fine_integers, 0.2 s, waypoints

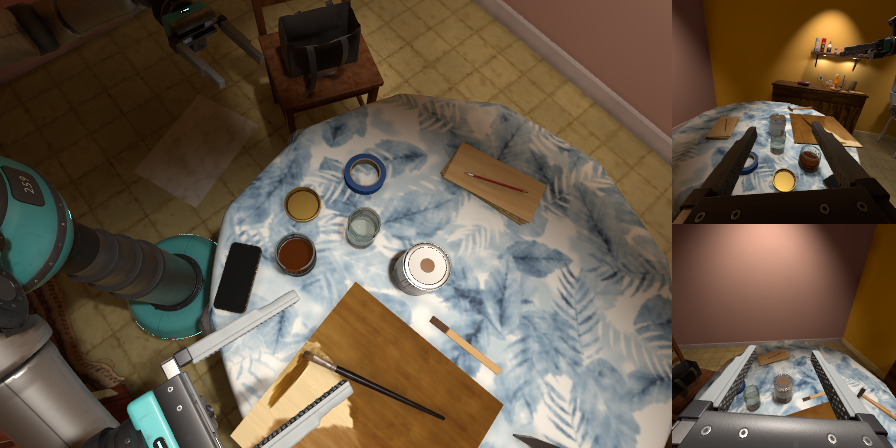R 324 -414 1239, 98 0 -20, -2 -100 -8, 80. L 449 39 1078, 25 -96 -11, -94 -27 20, 80. Camera 341 -410 1563, 19 24 -95, 84 -54 3
32368,-41447,123860,-23950,963,-19544,8000,44886,3900,107804,15599,-9725,11960,8000

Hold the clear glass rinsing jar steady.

32652,-42785,119304,-25029,2422,-18040,8000,44982,1127,105368,16200,-9973,11980,8000
